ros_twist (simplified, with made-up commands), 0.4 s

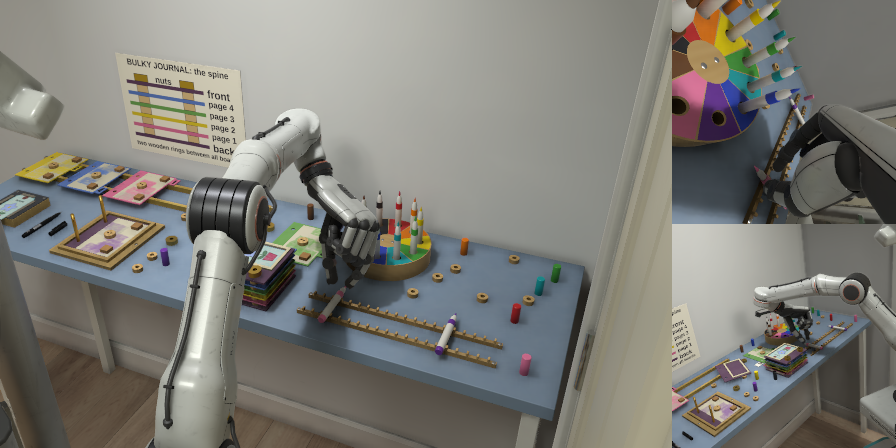R 531 229 54, -43 -21 -88, 42 -91 1, 2, tips 28 47 177, 29 84 178, 8 57 91, -14 53 84, -30 53 77. Base. Camera -168 -559 811, 56 65 -52, 75 -66 0

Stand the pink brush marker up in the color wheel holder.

twist: {linear: {x: 0.000, y: -0.002, z: -0.057}, angular: {x: 0.02, y: -0.01, z: 0.00}}
gripper: {position: 0.002}
thumb: {thumb_x: 0.000, thumb_y: 0.000, thumb_z: 0.000}
index: {index_x: 0.000, index_y: 0.000, index_z: 0.000}
middle: {middle_x: 0.000, middle_y: 0.000, middle_z: 0.000}
ring: {ring_x: 0.000, ring_y: 0.000, ring_z: 0.000}
little: {little_x: 0.000, little_y: 0.000, little_z: 0.000}
cmd_vel: {linear: {x: 0.000, y: 0.000}, angular: {z: 0.000}}
